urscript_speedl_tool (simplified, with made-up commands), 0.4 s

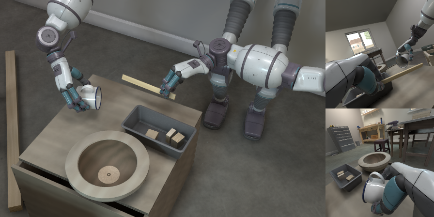R -230 1040 1064, 62 78 -5, -8 0 -100, 74, tips 21 10 153, 30 106 154, 6 104 155. L 64 1019 1089, -55 79 -28, 53 59 61, 0, tips 22 -48 153, 29 -68 154, 6 -66 154. Camera 1483, 4 71 70, 100 -5 0

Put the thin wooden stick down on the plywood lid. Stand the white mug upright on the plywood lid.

right: speedl(in_tool([-0.054, 0.000, 0.070, 0.00, 0.00, 0.00]), a=5)
right: rq_move(127)
right: set_thumb([0.000, 0.000, 0.000])
right: set_index([0.000, 0.000, 0.000])
right: set_middle([0.000, 0.000, 0.000])
left: speedl(in_tool([-0.011, 0.094, 0.125, 0.00, 0.00, -0.01]), a=5)
left: rq_move(255)
left: set_thumb([0.000, 0.000, 0.000])
left: set_index([0.000, 0.000, 0.000])
left: set_middle([0.000, 0.000, 0.000])
